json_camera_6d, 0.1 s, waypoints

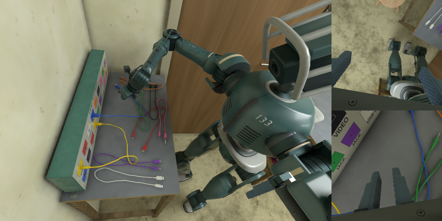R -204 -73 822, -51 27 82, 63 -52 57, 20. L 182 196 262, -15 63 76, -34 -76 56, 110. Base. Camera 740, 15 -63 -76
{"right": {"position": [-0.204, -0.073, 0.822], "rotation": [-0.580, -0.809, -0.097, 0.635, -0.523, 0.568], "gripper": 0.020}, "left": {"position": [0.182, 0.196, 0.262], "rotation": [-0.928, 0.173, -0.329, -0.338, -0.760, 0.555], "gripper": 0.110}, "base": [0.000, 0.000, 0.000]}

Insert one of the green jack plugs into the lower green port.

{"right": {"position": [-0.173, -0.106, 0.886], "rotation": [-0.217, -0.970, 0.112, 0.929, -0.169, 0.330], "gripper": 0.020}, "left": {"position": [0.182, 0.196, 0.262], "rotation": [-0.928, 0.173, -0.329, -0.339, -0.760, 0.555], "gripper": 0.110}, "base": [0.000, 0.000, 0.000]}
